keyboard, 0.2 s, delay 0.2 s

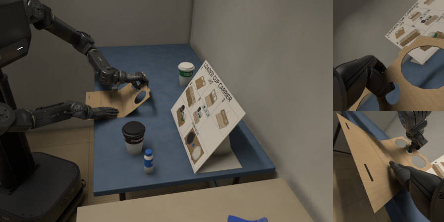R -278 820 1060, 17 97 17, 68 -24 69, 25, tips 47 87 63, 22 121 81, 4 129 86, -15 122 82, -33 101 75. L -72 707 1211, 66 74 12, -74 67 -3, 0, tips 15 -30 89, 17 -38 90, 6 -38 53, -8 -36 47, -18 -35 43. Base. Camera 1550, 2 57 82, 100 -4 0

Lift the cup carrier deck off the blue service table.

R> x15 L> d1 w1 thumb 0 1 1 index 0 -1 2
